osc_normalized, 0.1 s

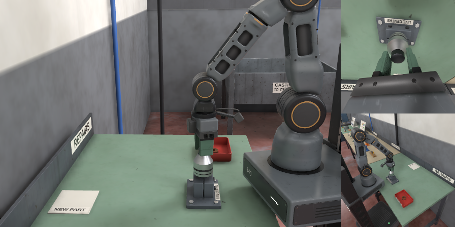R 319 -68 157, 0 -1 -100, -1 100 -1, 38. Base. Camera 612 921 603, -18 -93 -31, -98 20 -1

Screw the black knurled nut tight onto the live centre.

[-0.002, -0.001, 0.000, 0.000, 0.001, 0.353, 0.19, 0.000, 0.000, 0.000]
